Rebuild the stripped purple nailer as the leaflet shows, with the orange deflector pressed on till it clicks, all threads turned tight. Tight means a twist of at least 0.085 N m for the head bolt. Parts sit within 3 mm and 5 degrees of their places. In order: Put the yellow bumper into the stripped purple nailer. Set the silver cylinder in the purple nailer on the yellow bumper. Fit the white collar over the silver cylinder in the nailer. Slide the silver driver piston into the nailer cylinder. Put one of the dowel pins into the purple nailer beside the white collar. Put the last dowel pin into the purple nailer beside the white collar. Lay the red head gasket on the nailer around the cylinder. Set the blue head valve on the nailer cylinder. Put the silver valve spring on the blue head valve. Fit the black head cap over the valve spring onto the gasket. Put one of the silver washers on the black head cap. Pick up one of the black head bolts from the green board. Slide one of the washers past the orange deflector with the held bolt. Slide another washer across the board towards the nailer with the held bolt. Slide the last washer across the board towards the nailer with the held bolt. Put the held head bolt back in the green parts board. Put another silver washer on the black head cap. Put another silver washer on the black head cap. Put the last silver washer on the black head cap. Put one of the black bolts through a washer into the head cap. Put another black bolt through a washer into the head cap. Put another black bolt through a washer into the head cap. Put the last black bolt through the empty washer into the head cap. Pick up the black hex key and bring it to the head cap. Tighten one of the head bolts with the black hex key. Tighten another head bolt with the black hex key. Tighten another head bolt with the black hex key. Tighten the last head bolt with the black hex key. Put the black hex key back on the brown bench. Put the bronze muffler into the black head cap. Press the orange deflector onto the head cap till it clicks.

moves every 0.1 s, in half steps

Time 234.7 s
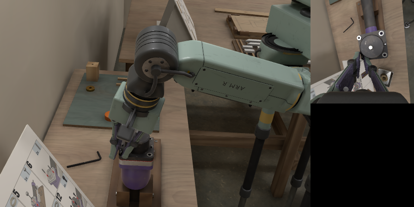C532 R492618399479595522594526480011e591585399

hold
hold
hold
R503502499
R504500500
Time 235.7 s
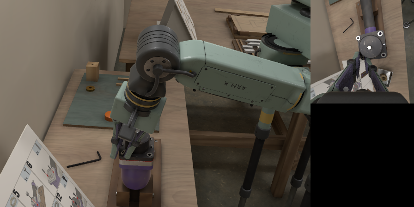C532 R492618399479595522594526480013e591585399

R504492498
R505486496
R505480496500500500508
R506470494
R509462494
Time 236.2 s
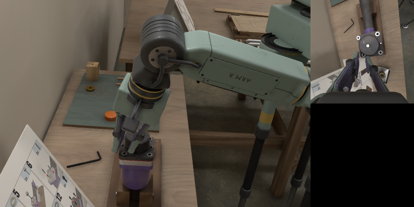C532 R494612398479595522594526480020e592583399

R506460509
R507460530498500499500
R506466561497500498500
R508476584496500495500e500484507
R510484602494500494500e495494504
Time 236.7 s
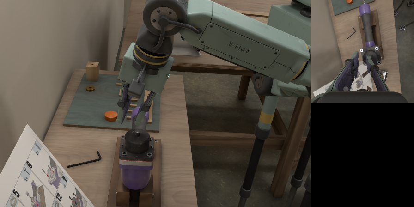C532 R496603412481596519595523479021e592577402

R512490607494500494500e496488507
R514494611494500494500e485492505
R513498613495500492500e475498503
R512500610497502493500e470494507
R513500613497502493500e458498506
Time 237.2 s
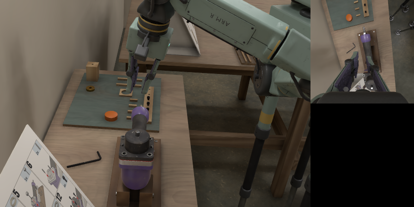C532 R499602442486598514596517478021e588575403

R514500611494500494500e453492510
R512502610494500494500e446492513
R511500612496500495500e438490519
R512500610497500493500e425494523
R514500611495500492500e421492530
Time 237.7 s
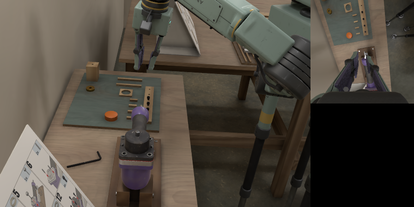C532 R502602472491599509597510477021e572572408

R514500611494500494500e416492538
R513502613496500495500e416490546
R512508610496500495500e414494552
R512522607494500494500e414500556
R510536602496500495500e429494559
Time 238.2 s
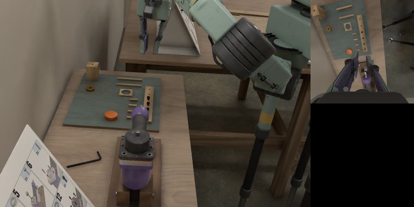C532 R506606502496600503597504477021e549570421

R509554589498500496500e433510549
R510574578498500496500e430532543
R506592561498502496500e442538531
R505600544e460534522
R503602528501500498500e470534509
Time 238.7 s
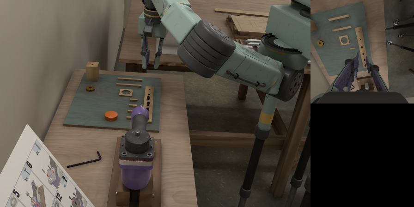C532 R508628519500600500597500476021e533576432

R501600517e477534502
R501590510e484532499
R501570503e488528500
R500546500e492520497
R501530498e497512498
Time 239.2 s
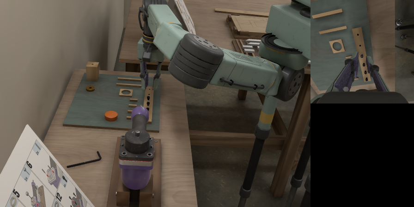C532 R508647521500600500597500477021e528583433

R500516500e498506499
Re500504500
hold
hold
R498508499500506500500
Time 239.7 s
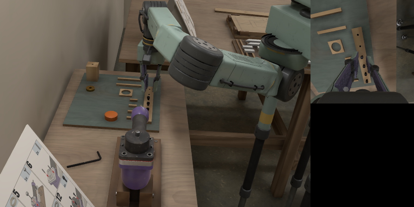C532 R508648521500600501597500476021e528584432

R498516499499512502500
R500524500499514502500
R500524500500512500500
R500520500500508500500
R500516500
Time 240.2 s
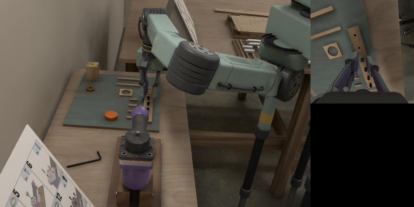C532 R507654521500600500594500467021e527587432

R500512500
R500508500
hold
hold
R500500500500500500479
hold
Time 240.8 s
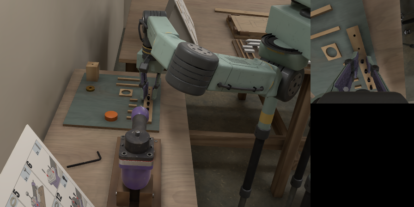C532 R508655521499600500594501467020e527588432

hold
hold
hold
hold
hold
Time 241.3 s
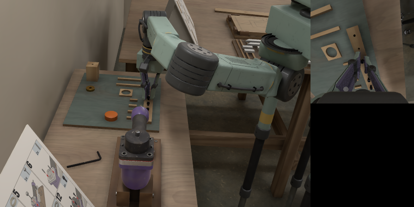C532 R507655521499600500594501467009e527588432

hold
R500490500
R500478500
R499464497
R499452497
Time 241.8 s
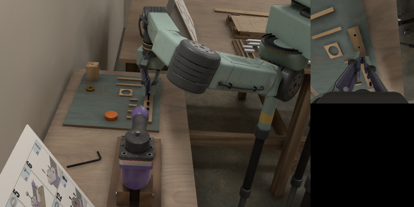C532 R508651520499600500594501467009e528586432

R499434497
R499422490498498499500e514474497
R495414468498494499500e526476481
R491418444501492498500
R489430421501488498500
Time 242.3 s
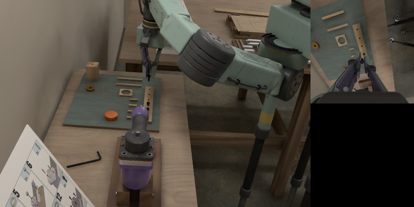C532 R506630514499600501595501470009e534579428

R487442406498486499500
R484454399498484499500
R483464394498482499500e560508448
R482468388498482499500e559514450
R482472391498482499500e559510457
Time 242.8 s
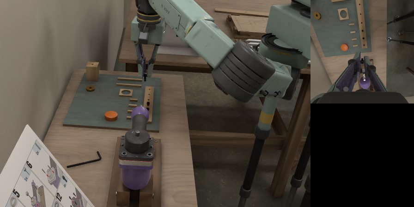C532 R503618487500600501599500484009e551580414

R482474388497482501500e558510461
R483476389497482501500
R483474389500482500500
R482474391500482500500
R482474388497482501500e546488487
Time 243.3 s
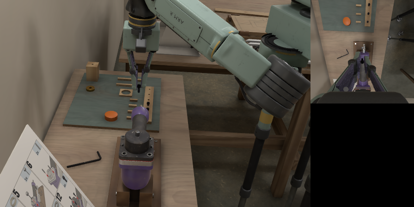C532 R498611457500600501600500501009e565582405

R482476391497484501500e547476494
R482474391497484501500e538480496
R482478391500482500500
R483484397500482500500
R485492405497484501500
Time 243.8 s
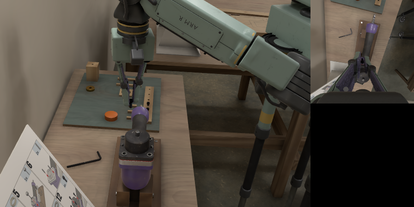C532 R494605429500600501599500517009e574579404

R488500426497488501500
R491512447497492501500
R493528470
R497536491
R498536499
